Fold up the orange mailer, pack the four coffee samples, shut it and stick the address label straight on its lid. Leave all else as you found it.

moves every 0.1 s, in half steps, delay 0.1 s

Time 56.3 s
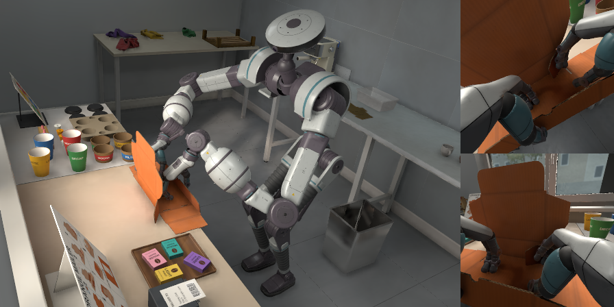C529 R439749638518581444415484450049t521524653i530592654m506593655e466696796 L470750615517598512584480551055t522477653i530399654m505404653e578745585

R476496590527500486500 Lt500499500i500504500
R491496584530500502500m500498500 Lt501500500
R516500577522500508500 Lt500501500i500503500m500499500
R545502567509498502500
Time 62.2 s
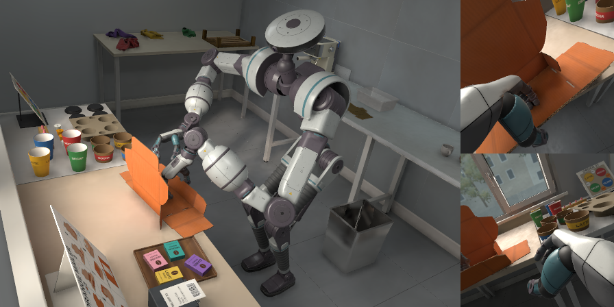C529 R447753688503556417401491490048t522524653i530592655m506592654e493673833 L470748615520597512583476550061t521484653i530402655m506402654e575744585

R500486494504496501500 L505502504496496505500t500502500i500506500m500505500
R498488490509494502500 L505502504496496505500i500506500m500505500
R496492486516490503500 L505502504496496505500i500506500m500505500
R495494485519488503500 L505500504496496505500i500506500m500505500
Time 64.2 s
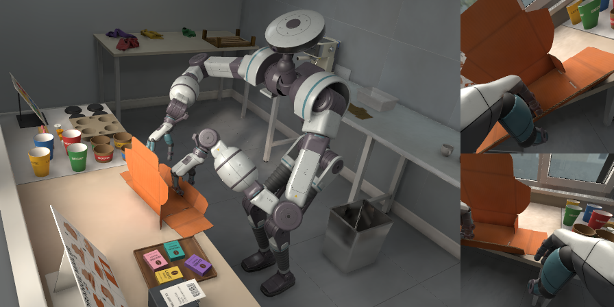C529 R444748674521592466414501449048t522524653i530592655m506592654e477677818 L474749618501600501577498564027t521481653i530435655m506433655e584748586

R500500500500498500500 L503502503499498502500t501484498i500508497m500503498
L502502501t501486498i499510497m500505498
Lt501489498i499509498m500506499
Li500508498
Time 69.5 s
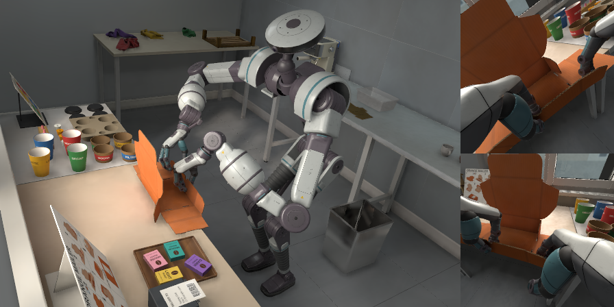C529 R463749663524588460413501450049t522524653i530593655m506593655e476688813 L476749623500600500593499537000t522463652i530443653m507444652e589746580

Lm500499500
Lt500501500i500499500m500498500
hold
Lt500503500i500497501m500496501
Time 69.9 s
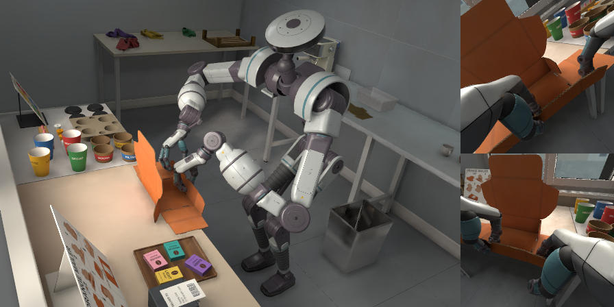C529 R463749663524588460413501450049t522524653i530592655m506593655e476688813 L476749623500600500593499537002t522465653i530441653m507443652e590746580

Lt500507500i500490501m500489501
Lt500510500i500483501m500482501
Lt500510500i500485500m500478501
Lt500510500i500480500m499480501
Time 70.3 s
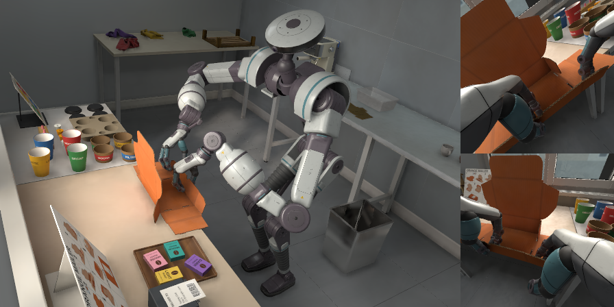C529 R463749663524588460413501450048t522524653i530592655m506593655e476688813 L476750623500600500593499536018t522471653i530433654m507432653e590746580

Lt500510500i500482500m499484501
Lt500511501i500483501m499487501
Lt500511500i500486500m500488500
Lt500510500i500490500m500490500
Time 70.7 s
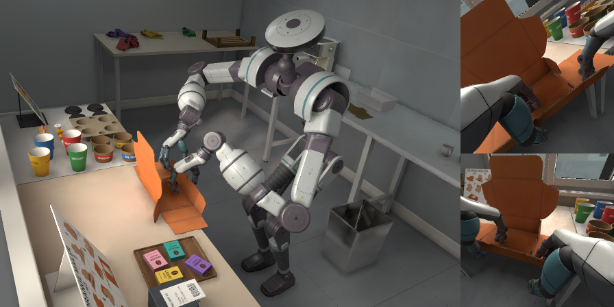C529 R463749663524588460413501450048t522524653i530592655m506593655e476688813 L476750623500600500593499536054t521484653i530410654m506409654e590746580

Lt500505500
Lt500501500i500497500
hold
Lt500498500
Lt500497500
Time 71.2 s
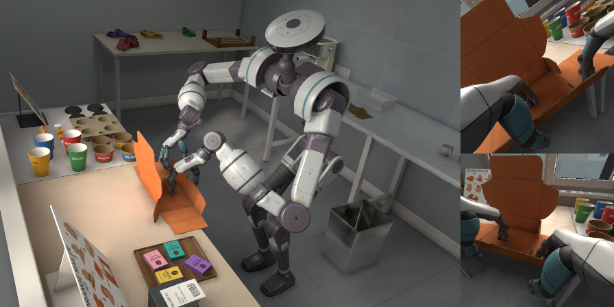C529 R463749663524588460413501450048t522524653i530592655m506593655e476688813 L476750623500600500593499536072t521492653i530400654m506400654e590746580

L498498499t500497500
L498498496500496500500t500497500
L499500489500492500500t500497500
R497500500 L500504479500484500500t500497500
R494500500498500499500 L497506469500480500500t500497500e500500500
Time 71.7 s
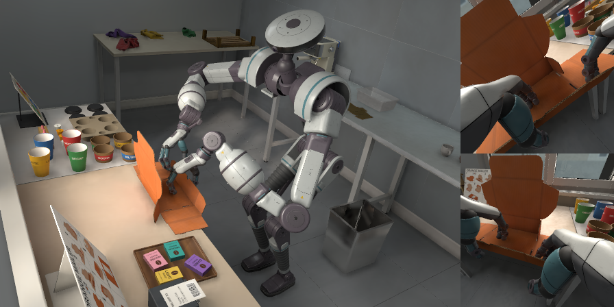C529 R463749663524588460413501450048t522524653i530592655m506593655e476688813 L476749622500600501592499539068t521488653i530399654m506400654e589746580

R489500501494500498500 L496512471498482499500
R484500500494500498500 L494516476500486497500
R483500501495498496500 L490518487502492494500
R483500501494498495500 L491518492505498491500
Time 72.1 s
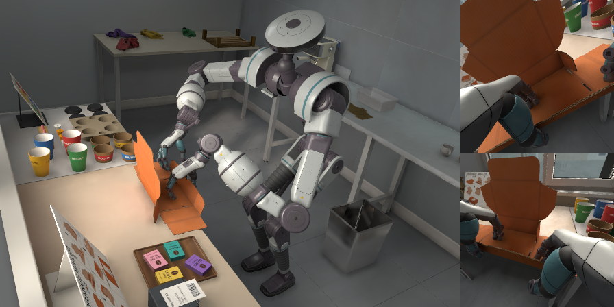C529 R460749663525587457414500450048t522524653i530592655m506593655e477687814 L475752616502600501586498551066t522486653i530400654m506400654e589746581

R482502500493500496500 L492516494508500488500t500498500
R483502499494500498500 L494516495510500482500m500498501
R483502499494500498500 L491516495512500476500i500496501
R482502500495500496500 L493516496514500475500m500496501
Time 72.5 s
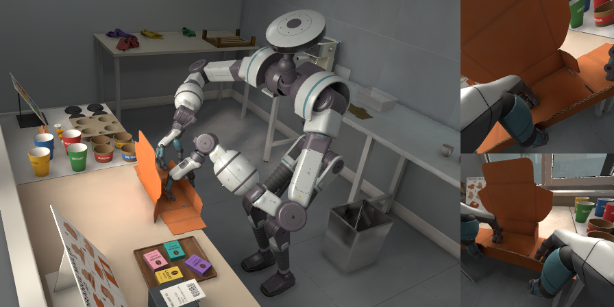C529 R457749663528584453414500449048t522524653i530592655m506593655e477686815 L473751615509599506585489551062t522485653i530403654m506402654e586746581

R484502500495498496500 L495518496511500478500t499499500i501493501
R488500498 L498520499507502482500m500495501
R494502498498500499500 L500522500505502488500i501491501m500494501
Li501490501
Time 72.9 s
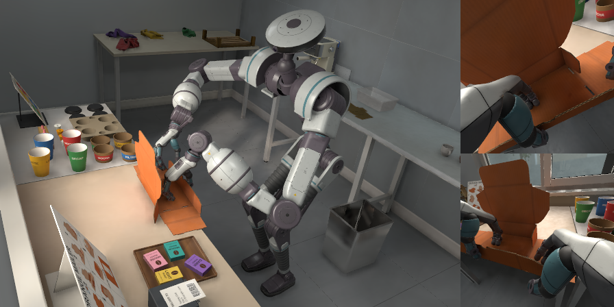C529 R455749663530582451414500448048t522524653i530592655m506593655e477684816 L472750614518598511584479550061t521485653i530404654m506402654e580745582

Li501489502m500494502
L502524501i501488502m500493502
Li501487502
hold
R494504498 Li501486500
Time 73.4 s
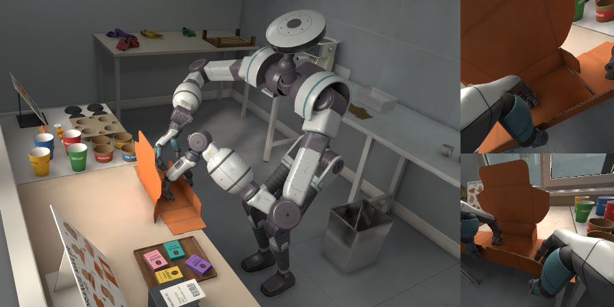C529 R455749663530582451414500449048t522524653i530592655m506593655e477685816 L473750614517598512584479550062t521484653i530404655m506400655e579745582

Li501485500m500494501
Li501484500
Lt501500500i501484500m500493501
Li501483500
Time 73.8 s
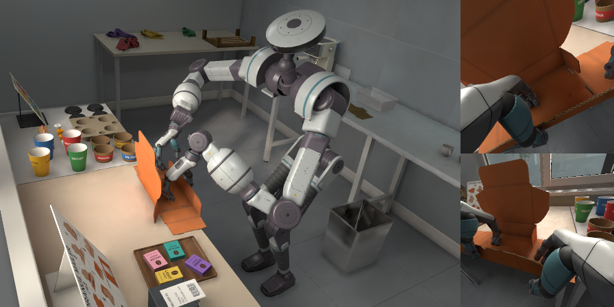C529 R455749663530582451414500449048t522524653i530592655m506593655e477685816 L473750614517598511584479550062t521484653i530403655m506400654e580745582

Li501482500
R483504489500502500500
R465504476500506500500 Li501482500
R447504455500508500500e477530459 Li501481499
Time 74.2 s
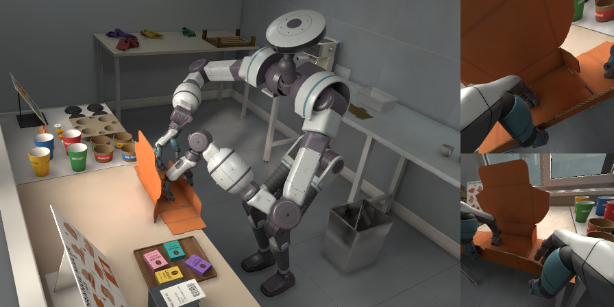C529 R455749663530582451414500449048t522524653i530592655m506593655e476685815 L473750614517598511584479550063t522485653i530402655m506399654e580745582

R434504433500506500500
R448502413500504500500 Li502480499
R482504401 Lm500495501
R517504409
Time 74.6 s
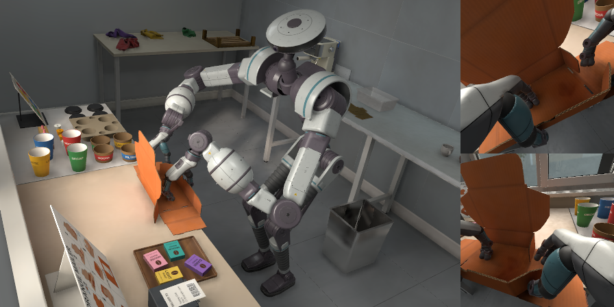C529 R443749650528582450412500452050t521522653i530592655m506593655e470694803 L473750615518598511584479550064t522484653i530401654m506399654e580744582

R544504430t501503500 Li502480500m499495502
R546502455e496534465 Li501479500
R532502478t502501501 Lt499500500
R513504490 Li501479499
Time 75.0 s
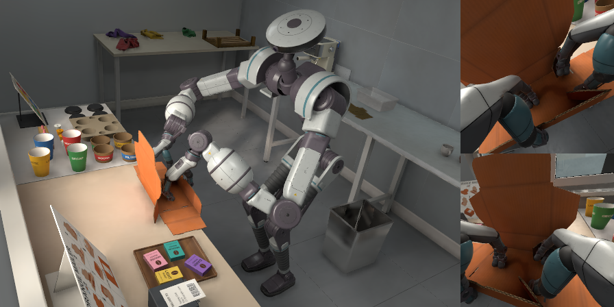C529 R450749635527582450412500453047t521525653i530592655m506593655e468705791 L473750615518598511584479550065t522485653i530401654m506399654e580744582

Lm500496501
R493504505t501499500 Li502480499
R487502518t501498500
R472500545t500498500 Lm500496501
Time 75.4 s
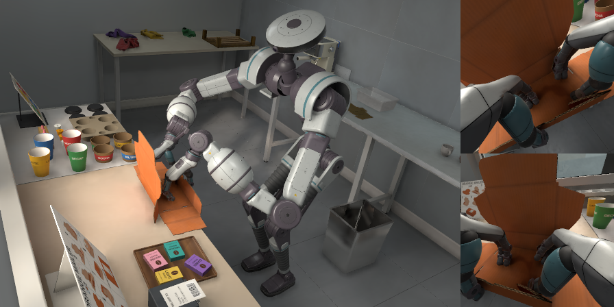C529 R452749634527582449412500453046t522526654i530592655m506593655e468705790 L473750615517598511584479550066t521485653i530398654m506399655e580745582

R456498573 Li502483500
R453498592498504499500t499498500 Li502485500m500497501
R465500594493508499500e532432585 Lt500495500i500499501m500502500
R486502585488512498500t499500500e538438582 Lt501488500i500507500m500505499
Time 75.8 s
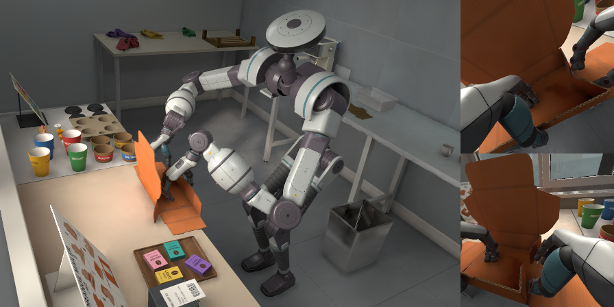C529 R445748648526582449411500454048t522524654i530592655m506593655e471696802 L473750614516598511584480550069t521485653i530395655m506397655e580745582

R504504572484516500500e544454572 Lt501481498i500513499m500508498
R518508562483520499500e548470564 Lt501484498
R520508554483520499500 Lt501489499i500508500m500501500
R518512547484516500500 Lt501495499i500502500m500497500
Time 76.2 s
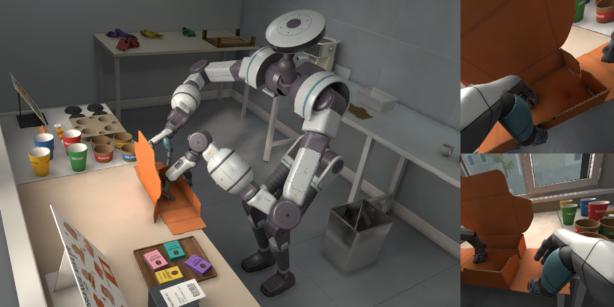C529 R445748664520576438407495464048t521524654i530592655m506593655e480686818 L472750614517598512584480550058t521480653i530400654m506404654e580745582

R513514543484514500500 Lt501498500i500499501
R512514544486516498500 Lt501500500i500498501m500497500
R511516543487516500500 Lt501500500i500496501
R510516540487514500500 Lm500498501
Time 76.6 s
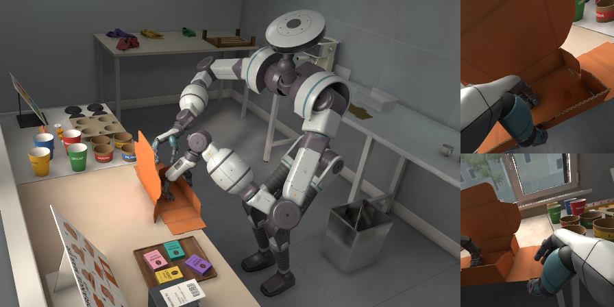C529 R448749674512568428403492476048t521524654i530592655m506593655e489683827 L472750614517598512584479550060t521482653i530403654m506401654e579745582

R510518540487514500500 Lt500500501i500495501
R510518540487514500500
R510522540487514500500m499499500e543508523 Lt500501500
R509526542488516498500 Li500494501
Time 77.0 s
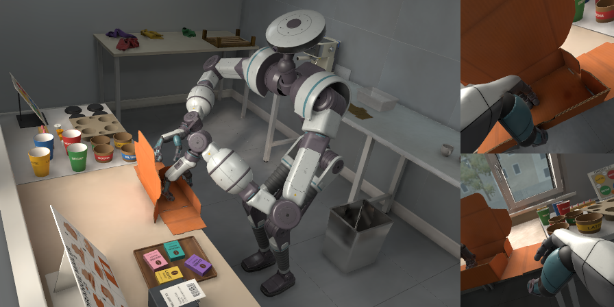C529 R450751682504561421401490487049t521524654i530592655m507594655e498683833 L472750614517598512584479550061t521483654i530403654m506401654e579745582

R505524531493512496500 Lt500498500i500497501m500501501
hold
Lm500501500
hold
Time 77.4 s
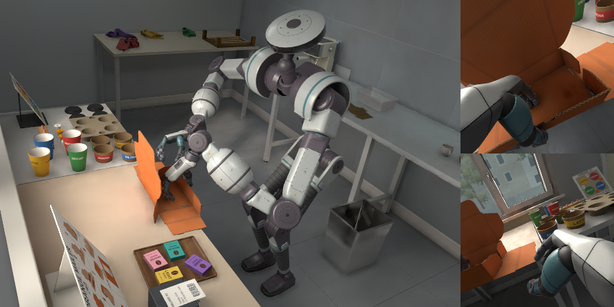C529 R452754688499556417401490495048t521524654i530592655m506592655e504685836 L472750614517598512584479550061t521483653i530403654m506401654e579745582

hold
R500514497
R498530493e532552496
R496542483498502499500e536572489
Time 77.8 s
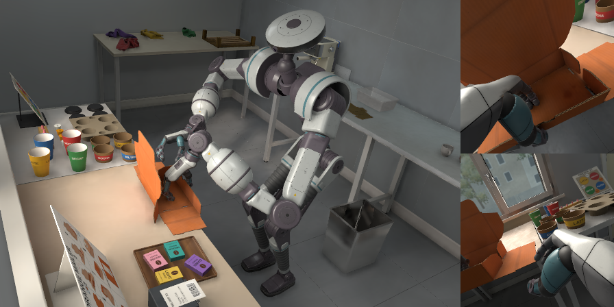C529 R452755688499556417401490495048t521524654i530592655m506592655e505685836 L472750614517598512584479550060t521483654i530403654m506402654e579745582

R495540472
R490516465504496501500
R487486466511488499500i500505501
R487454476520478498500e416414491
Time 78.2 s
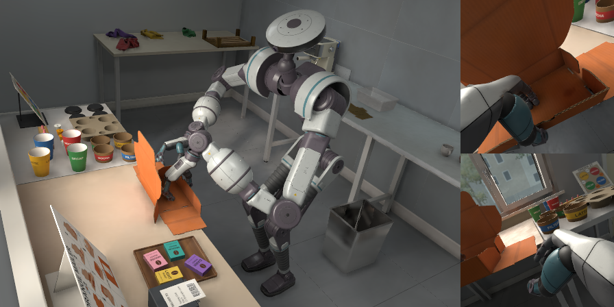C529 R452761684498555417401490495046t521524654i530588654m506592655e508697833 L472750614517598512584479550060t521483654i530402654m506402654e579745582

R490436481524472497500e413388491
R490436484525470498500i502502500e425394489
R490444487524472497500e445416490
R492450488524474497500e462442492
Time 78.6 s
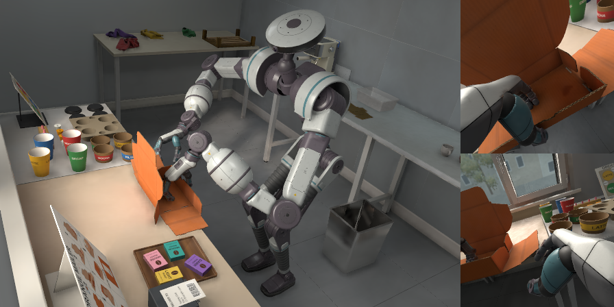C529 R450752680510566425402493481048t521524654i529592655m506592655e493680831 L472750614517598511584480551060t521482654i529400654m506402654e580744582

R493452486523474498500i501502500e472464489
R494454482523474498500e475482486
R494454479523474498500e476504479
R494452476523472498500i500501500
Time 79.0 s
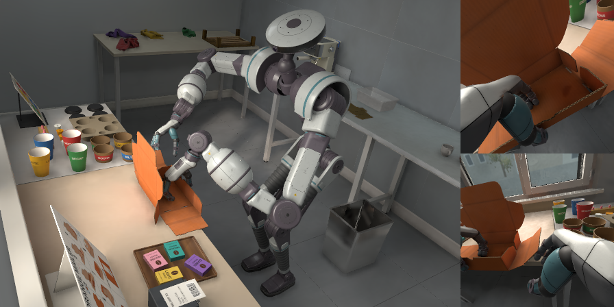C529 R450741678525577442408500461048t521524654i530593655m506592655e486672828 L472750614517598511584480551061t521482654i529400654m506402654e580744582

R498458475516470506500
R499466473507470514500
R501476472502470520500
R501480472496470523500i500500501
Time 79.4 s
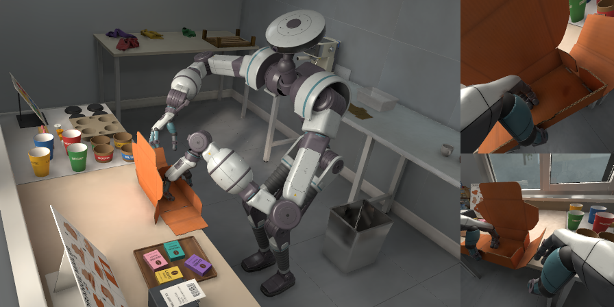C529 R450734674532584456417503445048t521524654i530593655m506592655e482675824 L472750614516598511584480551061t521483654i529400654m506402654e580745582

R501484472493470523500
R499486470493470523500
R500488469493470523500i500499500
R502490467493470523500i500500499
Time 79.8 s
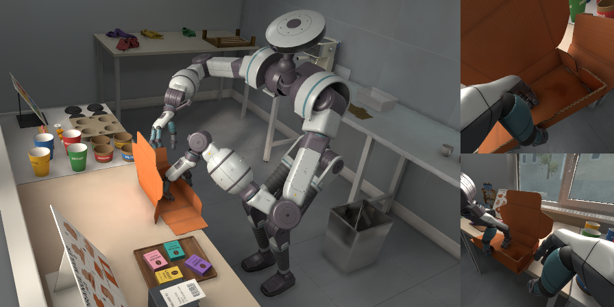C529 R450729668526588461433487427048t521524654i530593655m506592655e479678820 L472750614517598511584480551061t521483654i529400654m506402654e580745582

R503494466495472525500
R503496463493472523500
R501498464493470523500i499501500
R500498463493470523500
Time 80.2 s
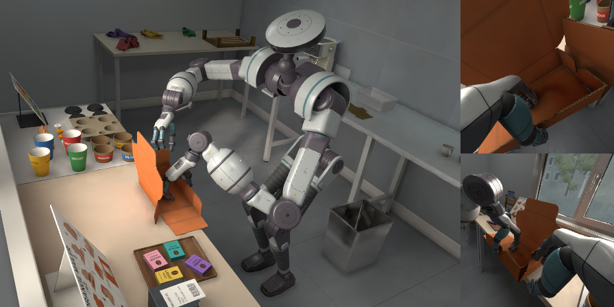C529 R451727661518591462454473415048t521524654i530591654m506592655e476683816 L472750614517598511584480551061t521483654i529400654m506402654e580745582

R499500465493470523500
R500504463493470523500
R497508466495472525500i501502500
R497510466495472525500
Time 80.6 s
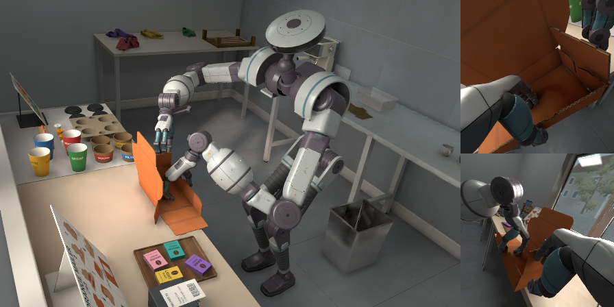C529 R451727654511591461479463409048t521524654i529591654m506592655e473688810 L472750614517598511584480551061t521482654i529400654m506402654e580745582

R496514468493470523500
R497518469493470523500e488522468
R496520471495470525500i500504501
R494520474495470525500i500505501
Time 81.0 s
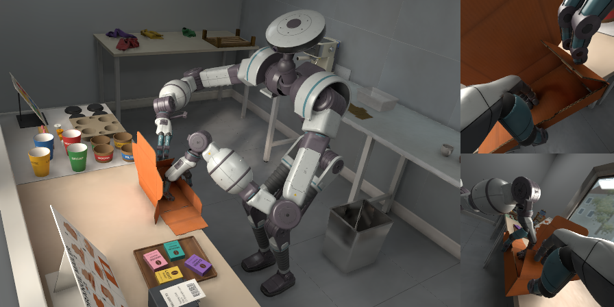C529 R450729647503591458506458410047t521524654i530590654m506592655e470693803 L472750614517598511584480551061t521482654i529400654m506402654e580744582

R494524474493472523500
R494528476495472525500
R493532478495470525500
R490536481496470523500
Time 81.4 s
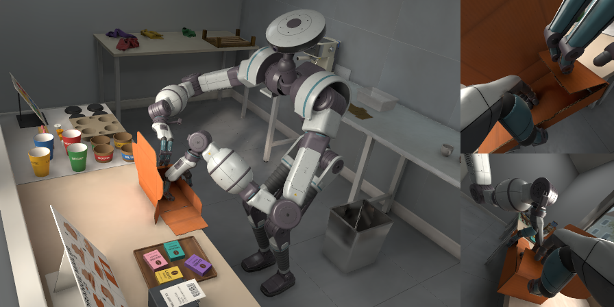C529 R449733642496588454532457416048t521524654i530593655m506592655e469700797 L472750614517598511584480551061t521482654i529400654m506402654e580744582

R490538487502478523500
R491536489510486522500
R492528491515496516500i500499500
R494520492517502511500i500498500
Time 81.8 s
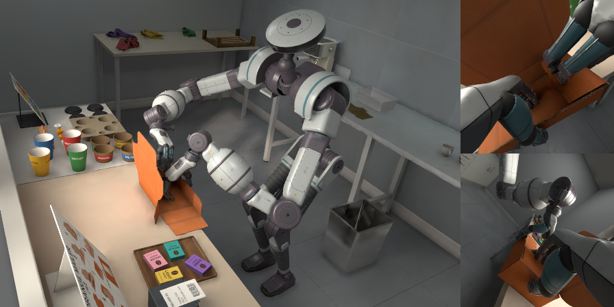C529 R448739639490588453553465423050t521524654i530596655m506592655e468704790 L472750614517598511584480551061t521482654i529400654m506402654e580744582

R496512499512504508500i500497500
Ri500497500
hold
Ri500497500
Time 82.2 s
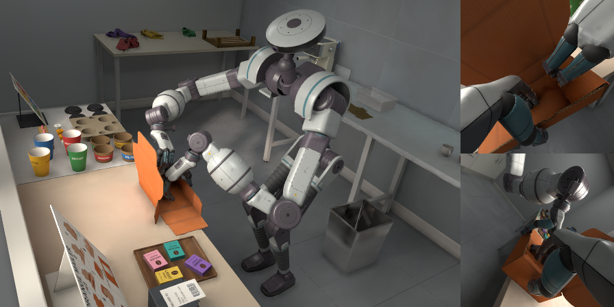C529 R447741639484590460553474420049t521524654i530594655m506592655e465703788 L472750614517598511584480551061t521482654i529400654m506402654e580744582

Rt500502500i500498500m500499500
R493506496504500498500t500505500i500499500m500495500
R488506492507500498500t500506500
R482508487513500498500t500506500m500495500
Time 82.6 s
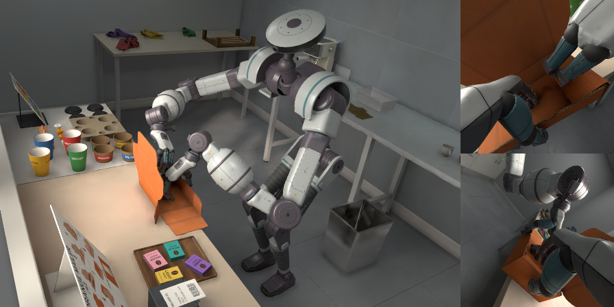C529 R447742639484591461553474419046t522526654i530594655m506591655e465703788 L472750614517598511584480551061t521482654i529400654m506402654e580744582

R477512483515498497500t500505500m500495500e476494464
R476512482517498496500t500503499i499496499m500498499
R475512484518498497500t499505498i499495499
R478512486518498497500
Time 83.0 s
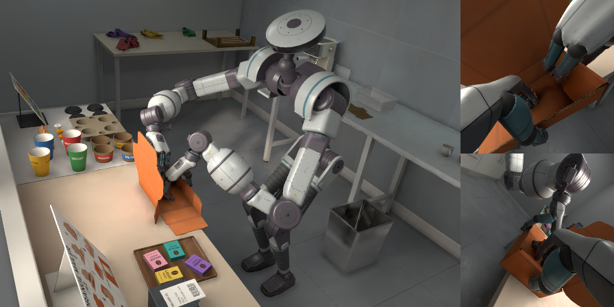C529 R444743637487594469554481418039t523531654i530593655m506586655e461702781 L472750614517598511584480551061t521482654i529400654m506402654e580745582

R481512489518500497500t499505499i500497500m500498500
R482512490515502497500
R481512492517504499500i500498500m500497500
R485514493517502499500t499504499i500497499m500497499
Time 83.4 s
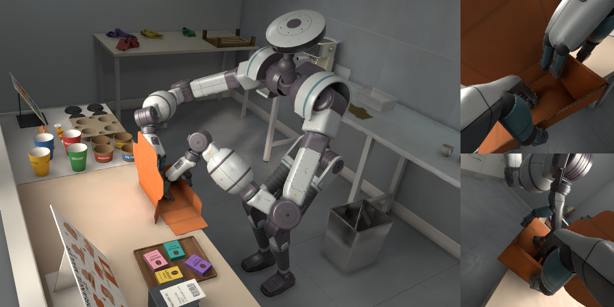C529 R441745635489597480554489417034t523534652i530589654m506586654e457701773 L472750614517598511584480551061t521482654i529400654m506402654e580744582

R488516492515502497500i500497499m500497499
R492520494514502499500t499504499i500497499m500497499
R495522493514502499500t499504500i500497500m500497500
R496522492514502499500t500505499
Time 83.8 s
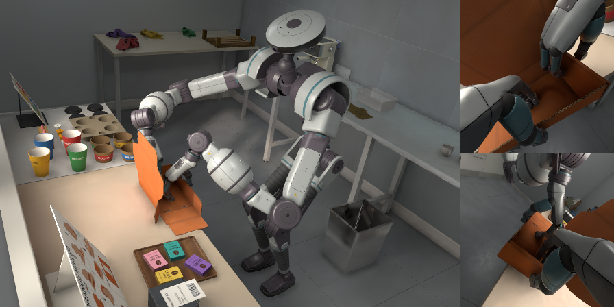C529 R438747635490599492552498415028t523537652i530586653m506583653e455700767 L472750614517598511584480551061t521482654i529400654m506402654e580744582

R496522492513502498500t500506499i500497500
R495522496508500496500t500508498i500496499m500498500
R495522496504500493500
R496516499496500489500t500508499i500497500m500497500
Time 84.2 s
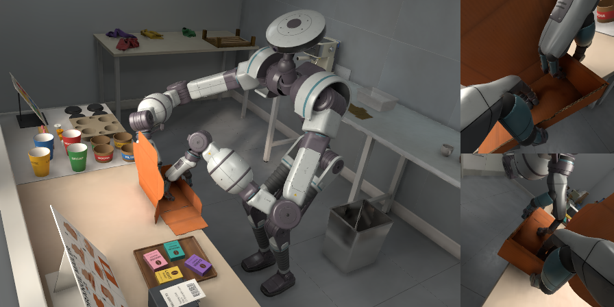C529 R438750634491600500551504414023t522539651i530582653m506581653e453700763 L472750614517598511584480551061t521482654i529400654m506402654e580744582

R496514502490498487500t500509499i500497500
R495514503488498487500t500510498i500496500m500498500
R495514503486500488500t501510498i500495499m500496500
R496512502486500488500t501510497i500494498m500495499
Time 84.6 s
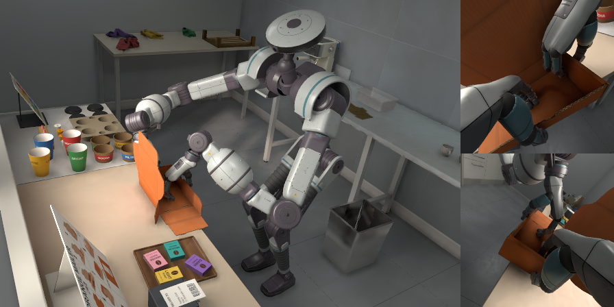C529 R437750635498600494552496415016t522542651i530580653m506579653e455702764 L472750614517598511584480551061t521482654i529400654m506402654e580745582

R496510502486498488500t501510498i500493498m500494499
R497510500488498490500t501511497i500493498
R497508500487500491500t501511497i500492498m500494498e510510513
R497506500485500490500t501512497i500491498m501493498
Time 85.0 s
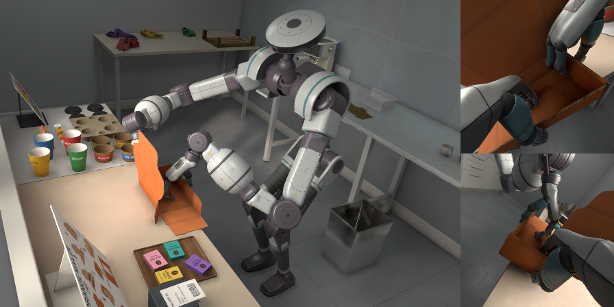C529 R437750636505599486552486416012t523545651i530578653m506578654e457705767 L472750614517598511584480551061t521482654i529400654m506402654e580745582

R497506500485500490500t501513496i500491497m501493497
R497504500487500491500t501514496i499490497m501492497
R498504499490500494500t501514496i499489496m500491497
Rt501514496i500490497
